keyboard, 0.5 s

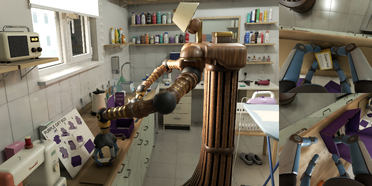R -93 686 1959, -37 75 -54, -89 -46 -3, 78, tips 0 -49 179, 50 0 179, 0 49 179, -49 0 179. L -213 723 1324, 0 100 0, 65 0 -76, 59, tips 0 34 176, 36 1 176, 3 -45 178, -42 4 177. Base. Camera 1631, -1 23 97, 100 3 0

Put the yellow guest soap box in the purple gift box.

R> x1 L> d1 r46 w1 x14 thumb 0 2 1 index 1 -1 0 middle -1 0 0 ring 0 -2 0
